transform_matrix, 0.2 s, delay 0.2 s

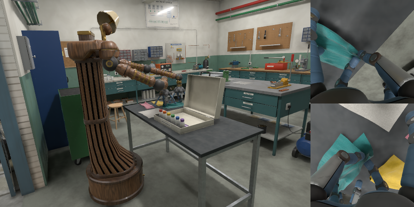R 617 180 36, 0 0 -100, -10 100 0, 2, tips 0 -4 176, 123 0 173, 0 18 173, -123 0 174. L 811 268 37, 0 0 -100, -13 99 0, 1, tips 0 -3 176, 122 0 174, 0 -24 174, -130 0 170. Base. Camera 202 -1811 590, 14 96 -26, 99 -16 -5
right matrix: -0.995 -0.097 -0.002 0.617 -0.097 0.995 -0.001 0.180 0.002 -0.001 -1.000 0.036; gripper: 0.002; thumb: 0.000 -0.004 0.176; index: 0.123 0.000 0.173; middle: 0.000 0.018 0.173; ring: -0.123 0.000 0.174
left matrix: -0.991 -0.134 0.002 0.811 -0.134 0.991 0.004 0.268 -0.002 0.004 -1.000 0.037; gripper: 0.001; thumb: 0.000 -0.003 0.176; index: 0.122 0.000 0.174; middle: 0.000 -0.024 0.174; ring: -0.130 0.000 0.170
base: 0.000 0.000 0.000

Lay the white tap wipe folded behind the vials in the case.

right matrix: -0.995 -0.098 -0.002 0.614 -0.098 0.995 -0.001 0.187 0.002 -0.001 -1.000 0.036; gripper: 0.064; thumb: 0.000 -0.042 0.178; index: 0.146 0.000 0.157; middle: 0.000 0.043 0.179; ring: -0.146 0.000 0.158
left matrix: -0.991 -0.133 0.001 0.809 -0.133 0.991 0.004 0.276 -0.001 0.004 -1.000 0.038; gripper: 0.063; thumb: 0.000 0.042 0.179; index: 0.146 0.000 0.158; middle: 0.000 -0.042 0.179; ring: -0.146 0.000 0.157
